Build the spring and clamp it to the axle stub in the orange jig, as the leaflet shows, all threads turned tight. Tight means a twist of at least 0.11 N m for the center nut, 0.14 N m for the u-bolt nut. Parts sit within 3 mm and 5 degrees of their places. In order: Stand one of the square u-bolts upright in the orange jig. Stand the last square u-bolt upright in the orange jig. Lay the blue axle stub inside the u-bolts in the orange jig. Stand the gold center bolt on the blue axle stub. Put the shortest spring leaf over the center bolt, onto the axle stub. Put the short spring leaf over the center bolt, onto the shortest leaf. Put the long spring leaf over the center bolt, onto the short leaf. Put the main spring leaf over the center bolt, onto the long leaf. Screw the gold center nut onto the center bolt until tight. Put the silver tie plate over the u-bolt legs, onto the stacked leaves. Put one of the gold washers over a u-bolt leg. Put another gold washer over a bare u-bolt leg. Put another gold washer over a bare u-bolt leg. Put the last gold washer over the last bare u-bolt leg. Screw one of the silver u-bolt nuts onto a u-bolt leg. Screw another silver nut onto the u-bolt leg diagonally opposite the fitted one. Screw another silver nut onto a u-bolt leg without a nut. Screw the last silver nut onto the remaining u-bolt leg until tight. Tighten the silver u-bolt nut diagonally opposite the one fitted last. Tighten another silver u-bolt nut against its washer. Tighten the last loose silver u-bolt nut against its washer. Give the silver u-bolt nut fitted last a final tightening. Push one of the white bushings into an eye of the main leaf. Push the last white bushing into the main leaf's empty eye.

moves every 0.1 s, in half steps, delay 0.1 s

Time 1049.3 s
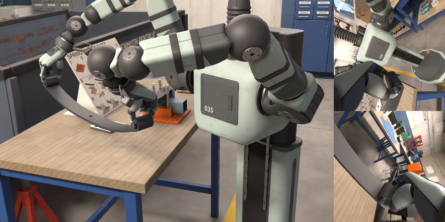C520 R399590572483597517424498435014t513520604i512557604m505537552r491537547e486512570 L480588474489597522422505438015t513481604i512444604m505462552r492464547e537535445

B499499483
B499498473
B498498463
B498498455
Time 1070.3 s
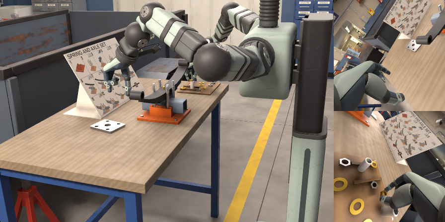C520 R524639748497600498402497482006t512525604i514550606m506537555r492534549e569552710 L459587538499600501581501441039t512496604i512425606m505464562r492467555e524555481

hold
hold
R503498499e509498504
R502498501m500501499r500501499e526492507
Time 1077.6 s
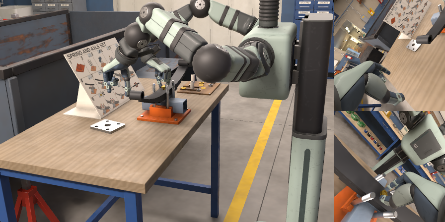C520 R492615642504600498583495445006t513526604i513550606m506538552r491536547e532540661 L458588538499600501581502441039t512496604i512425606m505464562r492467555e524555481

R502502504499614502500
R502502501500614500500e562466573
R502502501500616500500t505517494
R503502502500616500500i501480491
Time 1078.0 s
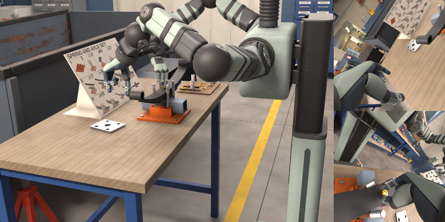C520 R492616642501600496516496401005t512526604i516550606m506538552r491536547e543532678 L459587538499600501581502441039t512496604i512425606m505464562r492467555e524555481

R503502502500614500500
R504502500500614500500
R504504500500614500500
R504504500500614500500
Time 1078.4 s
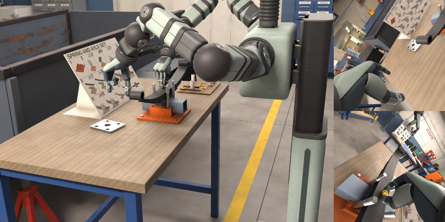C520 R492616642499600497437497422005t512526604i516549606m506538552r491536547e556525686 L459587538499600501581501441039t512496604i512425606m505464562r492467555e524555481

R504502500500612500500
R504504500500608500500t506518494i501481492e477472433
R504504498500606500500e457494437
R504502500500604500500e441508429
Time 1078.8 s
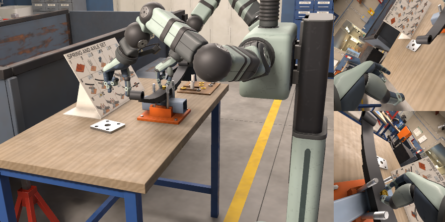C520 R492616642497600499402497482005t513526604i515549606m506538552r491536547e557517677 L459587538499600501581502441039t512496604i512425606m505464562r492467555e524555481

R503502499500604500500e436508400
R501502498501606498500
R502502497501610498500
R504502498502586501500
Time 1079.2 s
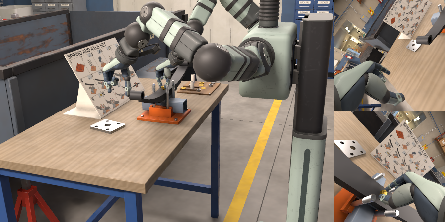C520 R492615643498600502422497562005t516526604i513549606m506538552r491536547e546518658 L459587538499600501581501441039t512496604i512425606m505464562r492467555e524555481

R504502498502542501500t501518494
R503502499500512500500
hold
Ri503483493
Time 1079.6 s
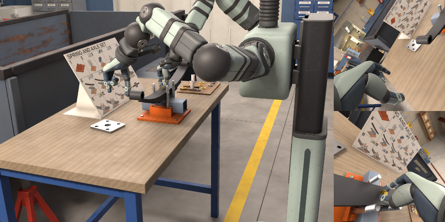C520 R492616643498600503443496582006t515526604i513549606m506538552r491536547e542521647 L459587538499600501581501441039t512496604i512425606m505464562r492467555e524555481

Rt500509498i501491497
R501500498500498500500t500499500i500499500
R503498499500494500500i500501500
R503496499498490499500t501499500
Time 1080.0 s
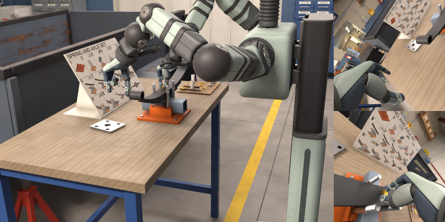C520 R492615643498600504443496582007t515525605i513550606m506538552r491536547e542521647 L459587538499600501581502441039t512496604i512425606m505464562r492467555e524555481

R503494499498462499500
R503492499500420500500t500498500i500500499
R504492500500394500500t500495500i500504499m500500501r500500501e546488617
R505496503499390502500t499495500i500507499m500499504r500499504e556492619
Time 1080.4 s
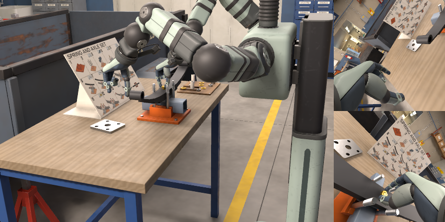C520 R492614642498600503415497552009t515523605i513552606m506538552r491536547e546518655 L458588538499600501581502441039t512496604i512425606m505464562r492467555e524555481

R504498505499392502500t498497500m500497505e560488588
R502498501500392500500t498500500i500503500m500499505r500499505e551488557
R501496498500390500500m500500505r500499505e533510557
R500496500500386500500t499501500m500501505
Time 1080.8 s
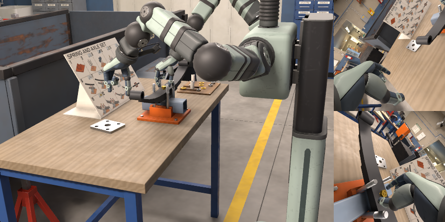C520 R492615642498600500403498476015t514520605i513559605m506536558r492535552e557515674 L459587538499600501581502441039t512496604i512425606m505464562r492467555e524555481

R501500506500382500500
R503502507499382502500r500500501
R502500504499382502500r500500501
R502500501500382500500
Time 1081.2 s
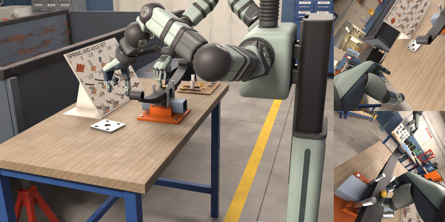C520 R492614642499600497454496411015t513520605i513558605m506537562r492534555e557523684 L459587538499600501581501441039t512496604i512425606m505464562r492467555e524555481

R503502499500382500500
R503506499500382500500
R504508500501394498500
R505504503501432498500
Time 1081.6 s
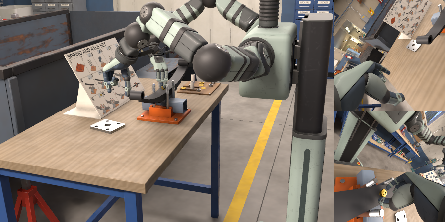C520 R491615642501600496527496404015t513520605i513558605m506537562r492534555e543532677 L458588538499600501581502441039t512496604i512425606m505464562r492467555e524555481

R505500503500470500500
hold
R504500500500498500500
hold
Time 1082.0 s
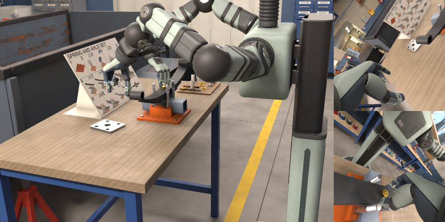C520 R492616642502600496556495417015t513520605i513558605m506537562r492534555e537536672 L459587538498600501581502441039t512496604i512425606m505464562r492467555e524555481

hold
hold
R503498502
hold
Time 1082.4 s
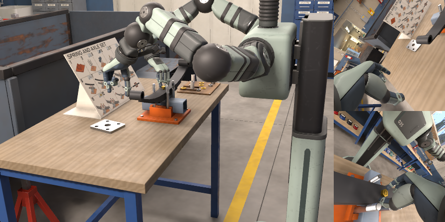C520 R492616642503600496557495418015t513520605i513558605m506537562r492534555e537536671 L458588538499600501581501441039t512496604i512425606m505464562r492467555e524555481

hold
R505498503
hold
hold
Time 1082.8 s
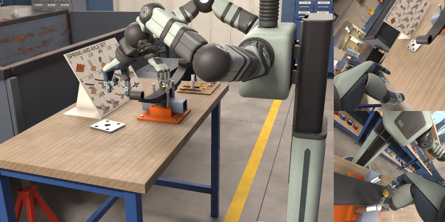C520 R492616642503600496556495418015t513520605i513558605m506537562r492534555e537536671 L458587538499600501581501441039t512496604i512425606m505464562r492467555e524555481

R503498502500506500500t500501500
R503498502501512498500t500504500i500497500
Rt500505500i500496500
R503500499500504500500t500505500
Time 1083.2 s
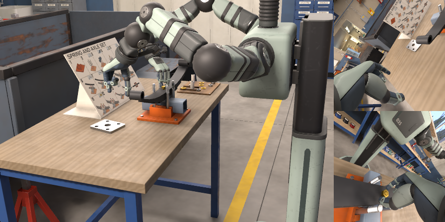C520 R492616643503600497553495415013t513521605i513558605m506537562r492534555e538536672 L458587538499600501581502441039t512496604i512425606m505464562r492467555e524555481

Rt500504500i500496500
R502500501500504500500t500504500i500496500
R502498501500510500500t499504500i500496500
R503498502500522500500i500497499
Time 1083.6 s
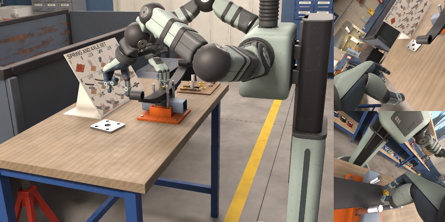C520 R492616642504600497550495413006t513527605i513554606m506537562r492534555e538535673 L458587538499600501581502441039t512496604i512425606m505464562r492467555e524555481

R503500502499554502500t500509497i501491497m500500499r500500498
R503502499499588502500t502516494i503484494m500500497
R503500499502602501500t503518493i503483494r500500497e560464548
R502500501500604500500t503518493i503482493m500500497
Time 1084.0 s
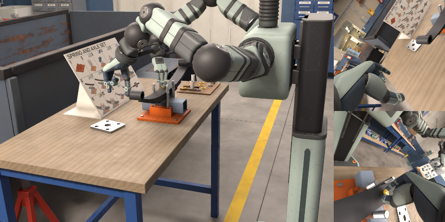C520 R492616642502600496515496401004t512528604i513553605m506537561r492534554e545531678 L458588538499600501581501441039t512496604i512425606m505464562r492467555e524555481

R502500501500604500500m500500497r500500498
R501500498502606501500r500500498
R500500500502606501500m500500497r500500498
R500500500501604503500
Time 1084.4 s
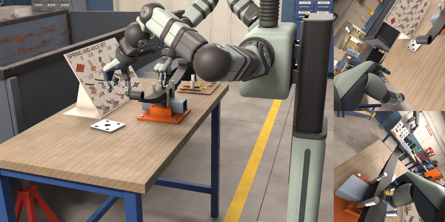C520 R492616642500600497442498418004t513528604i513552605m506537557r492534552e556524684 L459587538499600501581502441039t512496604i512425606m505464562r492467555e524555481

R500500500501602503500i503483494m500500498r500500498
R499500502499602502500m500500498r500501498
R499500502500604500500e467482419
R499500502500604500500e452506431
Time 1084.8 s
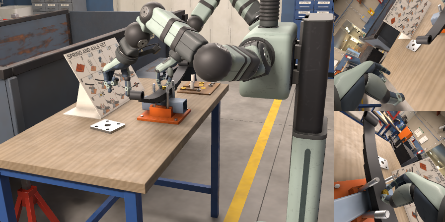C520 R492616642498600500401498489004t513528604i513552605m506537554r492534549e557515674 L459587538499600501581502441039t512496604i512425606m505464562r492467555e524555481

R501500503499606502500m500501498r500501498e445514412
R501500503500606500500
R501500503502608501500
R501500503502604501500
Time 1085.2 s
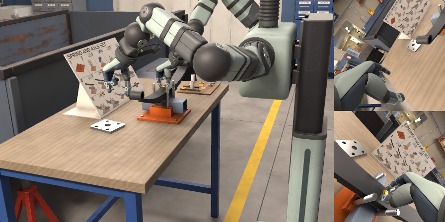C520 R492616642499600502421498561005t513528604i513551605m506538552r492536547e547516655 L458588538499600501581501441039t512496604i512425606m505464562r492467555e524555481

R502500504502568501500
R502500504500528500500
hold
hold
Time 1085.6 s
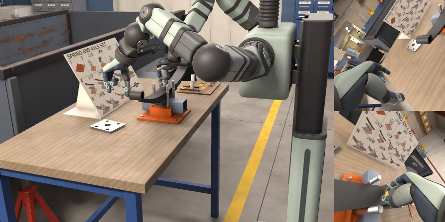C520 R492616642499600504451496587005t512527604i513551605m506538552r492536547e542521642 L458588538499600501581501441039t512496604i512425606m505464562r492467555e524555481

R502500504500498500500t503515495i502487496
R501498503500496500500t501506499i501495499
R502496504500492500500t499500500i500501500
R502496504499482502500t499500500
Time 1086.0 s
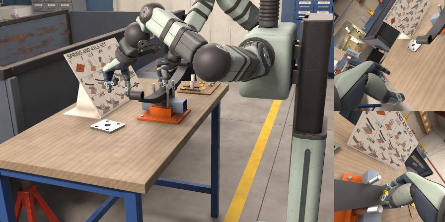C520 R492616643499600504450496587006t513526605i514552605m506538552r492536547e542520642 L459587538499600501581502441039t512496604i512425606m505464562r492467555e524555481

R502494504498444499500t500500499
R503490502498406499500t500500499i500501500e536472588
R504492500499390502500t500498499i500503500e545482619
R503498502499390502500t500496500i500504500e550492618
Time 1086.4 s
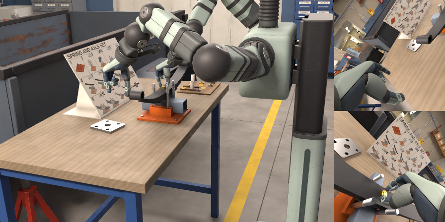C520 R492615642499600502416498554008t513525604i513553605m506538552r492536547e547516652 L458587538499600501581502441039t512496604i512425606m505464562r492467555e524555481

R503500502500392500500e554490590
R503496499500392500500m500499504r500499503e546490561
R501494498499390502500i499501500m500498506r500499504e530510564
R500496500497388501500i499501500m499499507r500499504
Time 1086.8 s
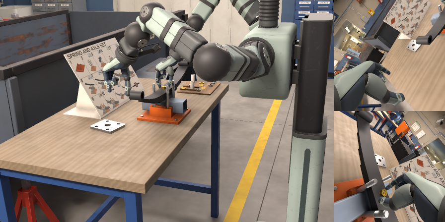C520 R492615643499600501401499489013t513521604i513557605m506538553r492535547e557514671 L459587538499600501581502441039t512496604i512425606m505464562r492467555e524555481

R501500503497384501500m499500506r500499505
R502500504497382501500m500500502r500499505
R503500502497382501500m500500502
R503500499500382500500m500500502
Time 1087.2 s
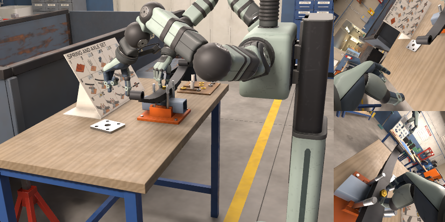C520 R492615642499600497451497413014t513521605i513558605m505536560r492534554e556522682 L458587538499600500581501441039t512496604i512425606m505464562r492467555e524555481

R503502499500382500500
R504506500500382500500
R505506503500404500500
R503504502500446500500
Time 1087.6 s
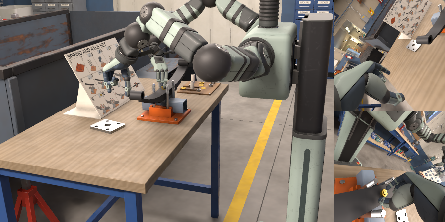C520 R492616642502600496533496406014t513521605i513558605m505536562r492534555e543532676 L458588538499600501581502441039t512496604i512425606m505464562r492467555e524555481

R505500503500480500500
R506500502500494500500
hold
hold
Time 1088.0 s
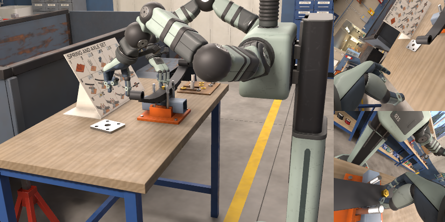C520 R492616642502600496548496413014t513521605i513558605m505536562r492534555e539535673 L459587538498600501581502441039t512496604i512425606m505464562r492467555e524555481

hold
hold
hold
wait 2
R503498499500494500500t500504500i500497500
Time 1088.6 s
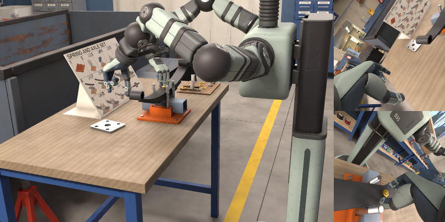C520 R492616642502600496548496412014t513521605i513558605m505536562r492534555e538535672 L459587538499600501581501441039t512496604i512425606m505464562r492467555e524555481

R503498499500488500500t500505500i500496500
Rt500505500i500496500
Rt500505500i500496500
R504500500t500504500i500496500
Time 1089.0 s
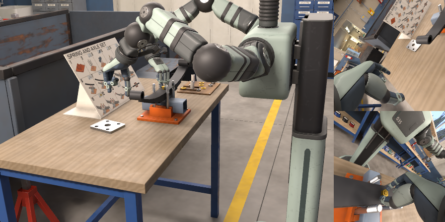C520 R492616642503600497552496415008t513525605i513554605m505536562r492534555e538536672 L458588538499600501581501441039t512496604i512425606m505464562r492467555e524555481

R504500500500502500500t500501500i501495500
R504500500500510500500t500504499i500496499
R504498500500524500500t501511496i502490496m500500498r500500498
R503498502500556500500t502519493i502485494m500500497
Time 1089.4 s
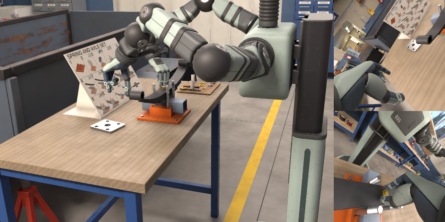C520 R492616642503600497548496412006t512526605i513552605m505536562r492534555e538535672 L458588538499600501581501441039t512496604i512425606m505464562r492467555e524555481

R502500501500586500500t503519493i503484494r500500497
R503498502500602500500t503519493m500500497
R504498500500606500500m500500497r500500498e559464541
R503498499499606502500r500500498
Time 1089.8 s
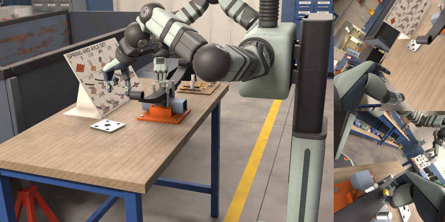C520 R492616642501600496487497401004t512528604i514552605m505537559r492534552e547528679 L459587538499600501581501441039t512496604i512425606m505464562r492467555e524555481

R501498498499604502500m500500497r500500498
R501498498500604500500
R501498498502604501500t505518494m500500498r500500498
R501498498502604501500m500500498r500501498
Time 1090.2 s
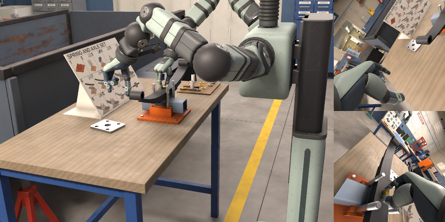C520 R492616642499600497428497430004t511528604i514552605m505537556r492534550e557521682 L459587538499600501581501441039t512496604i512425606m505464562r492467555e524555481

R501498498502602501500
R500500500500602500500e470482417
R500500500500604500500m500501499r500501499e454506430
R500500500500606500500e448514412
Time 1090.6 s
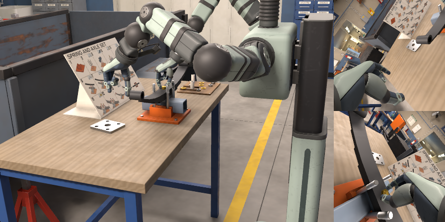C520 R492616642498600500400498508004t513528604i514552605m505537554r492535548e555514667 L459588538499600501581502441039t512496604i512425606m505464562r492467555e524555481

R500500500502606501500
R498498499503608499500
R498498499503604499500r500501499
R500500500502568501500
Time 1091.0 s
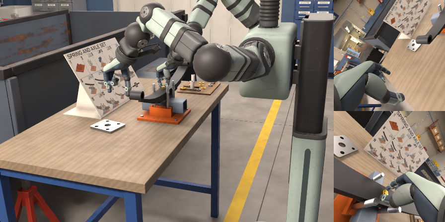C520 R492616643499600502427498568005t513527605i514551605m505538553r492535548e546517647 L459587538499600501581502441039t512496604i512425606m505464562r492467555e524555481

R500500500499528502500
hold
hold
R500498500t504515495i501488496
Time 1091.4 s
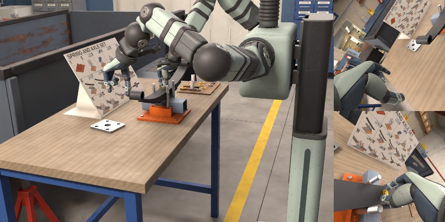C520 R492616643499600503451497587005t513527605i514551605m505538553r492536547e543520640 L459587538499600500581501441039t512496604i512425606m505464562r492467555e524555481

R500498500501498498500t501506499i500495499
R500496500501494498500t499500500i500501500
R502494501500482500500t500499500
R502492501498444499500
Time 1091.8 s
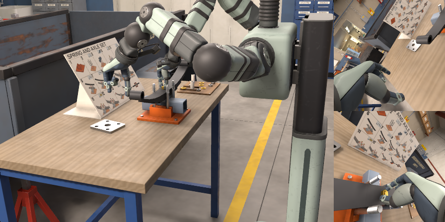C520 R492616643499600504450496586006t513526605i513552605m505538553r492536547e543519640 L458588538499600501581501441039t512496604i512425606m505464562r492467555e524555481

R502492501498406499500t500500499i500501500e535472587
R504494500498390499500t500498500i500503500e540482619
R506498502497390501500t500494499i500505500m500499502r500499502e546490617
R503500502499392502500t500495500m500500505r500498505e547490585
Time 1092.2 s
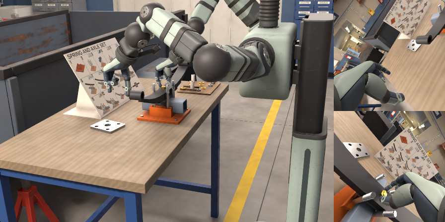C520 R492615642499600501407498535009t512524605i514554605m505538553r492536547e550515656 L459587538499600501581502441039t512496604i512425606m505464562r492467555e524555481

R501498498499394502500t500497500i499503500m500500505r500498505e540496564
R501496498500392500500m500500505r500498505
R500496500500388500500m500500504r500499504
R502500504497384501500m500500502r500500503
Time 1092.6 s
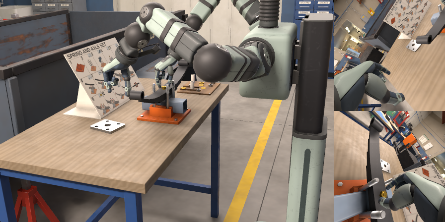C520 R492615642499600499409498459015t512520605i513558605m505537559r492534553e558515673 L459588538499600501581502441039t512496604i512425606m505464562r492467555e524555481

R502502504497382501500m500500502
R502502504499382502500
R502500501500382500500r500500501
R503502499500382500500m500500501
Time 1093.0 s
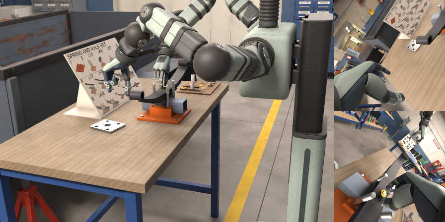C520 R492615642500600496461496408015t512520605i513558605m505537561r492534555e553524682 L459587538499600500581501441039t512496604i512425606m505464562r492467555e524555481

R504506500500382500500m500500501
R505508503500404500500
R503504502500446500500
R504500500500478500500
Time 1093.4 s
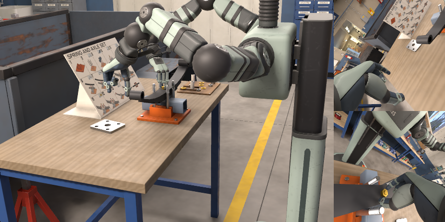C520 R491616642502600496544495410015t512520605i513558605m505537562r492534556e540534674 L458588538499600501581501441039t512496604i512425606m505464562r492467555e524555481

hold
hold
hold
hold
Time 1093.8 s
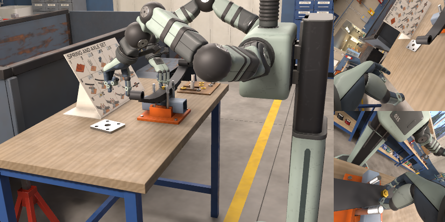C520 R492616642503600496548495413015t512520605i513558605m505537562r492534556e538535672 L459587538498600501581502441039t512496604i512425606m505464562r492467555e524555481

R503500502500480500500t500504500i500497500
R506500502500462500500t500506500i500496500
R504500500500470500500i500495500
Rt500505500i500495500
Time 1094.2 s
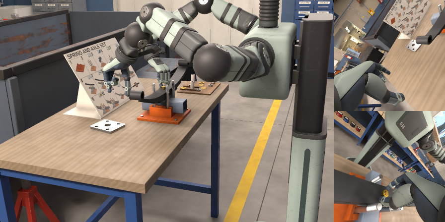C520 R492616642503600496560495420011t512523605i513556605m505537562r492534556e536537670 L459587538499600501581501441039t512496604i512425606m505464562r492467555e524555481

R503500502500500500500t500505500i500495500
R503500502500504500500t500501500i500495500
R504500500500512500500t501506498i501494498r500500499
R503500499500524500500t501513495i502488495m500500497r500500498
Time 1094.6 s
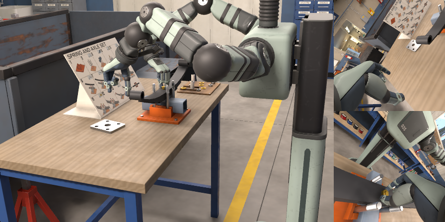C520 R492616642503600496562495422006t512526605i513552606m505537562r492534556e536538670 L459587538499600501581502441039t512496604i512425606m505464562r492467555e524555481

R502500501500556500500t502520493i503483493
R503498502500590500500r500500497
R503498502500608500500m500500497
R503498499500610500500r500500498
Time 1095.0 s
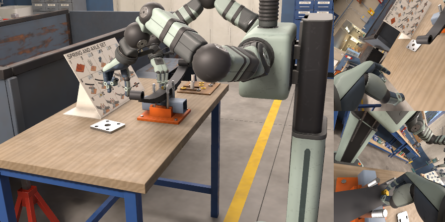C520 R492617642503600496528496404004t512527604i513551605m506537559r492534553e542533675 L458588538499600501581501441039t512496604i512425606m505464562r492467555e524555481

R503498499502610501500m500500497r500500498
R500498500502608501500e554462520
R500498500501610503500t504518493m500500498r500500498
R502498501499610502500
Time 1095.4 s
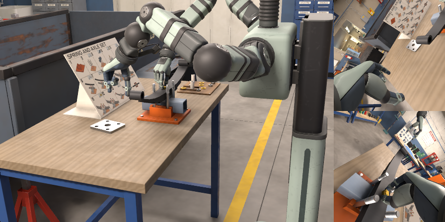C520 R492617642500600497442498419004t511527604i513551605m506537556r492534551e554523681 L459587538499600501581502441039t512496604i512425606m505464562r492467555e524555481

R502498501500610500500m500500498r500501498
R500500500502608501500e488464426
R500500500502608501500e473484431
R502500501500608500500m500501498r500501498e455508440
